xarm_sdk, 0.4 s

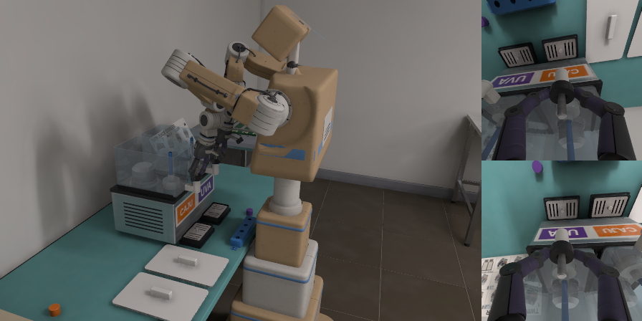R 329 -90 271, 28 -3 -96, 10 99 0, 32, tips 0 -25 145, 0 24 145. L 328 94 270, 27 -3 -96, 12 99 0, 33, tips 0 25 145, 0 -24 146. Base. Camera -260 1303 868, 30 -88 -37, -94 -34 3
right.set_servo_cartesian([328.8, -89.6, 271.4, 179.9, 16.1, 174.1])
right.set_gripper_position(219)
right.move_thumb(0.0, -25.0, 145.1)
right.move_index(0.0, 24.0, 145.3)
left.set_servo_cartesian([328.3, 94.3, 270.4, -180.0, 15.7, 173.3])
left.set_gripper_position(221)
left.move_thumb(0.0, 25.4, 144.9)
left.move_index(0.0, -24.0, 145.5)
base.move(0.0, 0.0, 0.0)

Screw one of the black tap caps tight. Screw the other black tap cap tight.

right.set_servo_cartesian([329.6, -86.9, 271.2, 180.3, 16.1, 137.3])
right.set_gripper_position(118)
right.move_thumb(0.0, -13.0, 142.0)
right.move_index(0.0, 5.9, 140.2)
left.set_servo_cartesian([329.9, 96.9, 271.0, -179.6, 16.0, 137.4])
left.set_gripper_position(120)
left.move_thumb(0.0, 11.5, 140.9)
left.move_index(0.0, -3.0, 138.8)
